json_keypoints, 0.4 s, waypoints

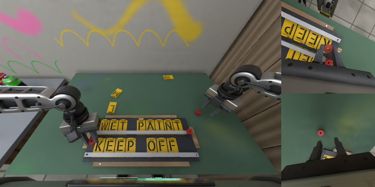R 352 -334 90, 0 0 -100, -86 -51 0, 37. L 219 202 74, -33 -8 -94, -21 98 -1, 25. Base. Head 0 50. Camera 117 0 492, 65 0 -76, 0 -100 0
{"right": {"points": [352.0, -333.7, 209.8, 376.2, -319.1, 89.8, 327.5, -348.0, 89.8]}, "left": {"points": [258.7, 211.0, 187.4, 214.8, 223.7, 74.2, 224.0, 180.0, 74.6]}, "base": [0.0, 0.0, 0.000], "head": [-0.002, 0.868]}

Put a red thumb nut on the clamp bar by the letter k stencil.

{"right": {"points": [352.0, -333.5, 209.4, 376.1, -319.1, 89.4, 327.4, -348.0, 89.5]}, "left": {"points": [220.7, 230.0, 164.6, 180.1, 240.2, 51.7, 180.0, 219.8, 51.7]}, "base": [0.1, 0.0, 0.000]}
